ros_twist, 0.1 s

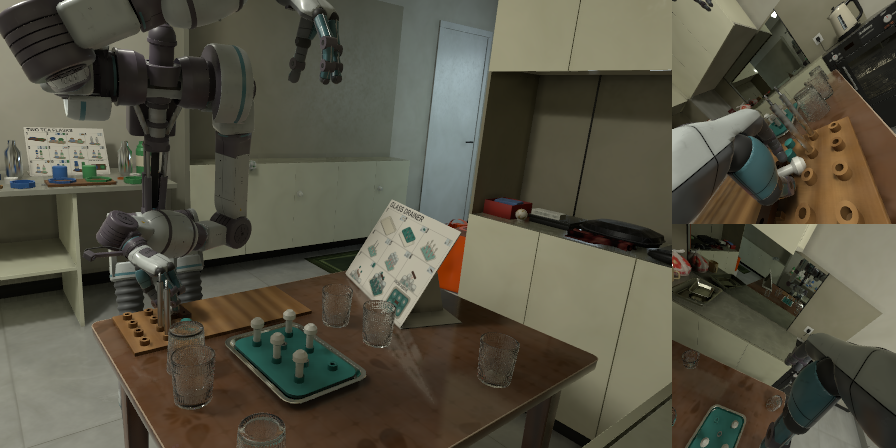R 683 123 621, 0 0 -100, 100 0 0, 119, tips 21 -14 152, 30 130 154, 6 130 155. L 330 -57 46, 30 26 -92, -82 -42 -39, 15, tips 22 -33 153, 23 -82 155, 9 -55 93. Base. Camera 1494 -330 572, -81 53 -24, 53 85 7

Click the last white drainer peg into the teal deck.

right_twist: {linear: {x: 0.000, y: 0.000, z: 0.000}, angular: {x: 0.00, y: 0.00, z: 0.00}}
right_gripper: {position: 0.119}
right_thumb: {thumb_x: 0.000, thumb_y: 0.000, thumb_z: 0.000}
right_index: {index_x: 0.000, index_y: 0.000, index_z: 0.000}
right_middle: {middle_x: 0.000, middle_y: 0.000, middle_z: 0.000}
left_twist: {linear: {x: 0.000, y: 0.000, z: 0.000}, angular: {x: 0.00, y: 0.00, z: 0.00}}
left_gripper: {position: 0.015}
left_thumb: {thumb_x: 0.000, thumb_y: 0.000, thumb_z: 0.000}
left_index: {index_x: 0.000, index_y: 0.000, index_z: 0.000}
left_middle: {middle_x: 0.000, middle_y: 0.000, middle_z: 0.000}
cmd_vel: {linear: {x: 0.000, y: 0.000}, angular: {z: 0.00}}
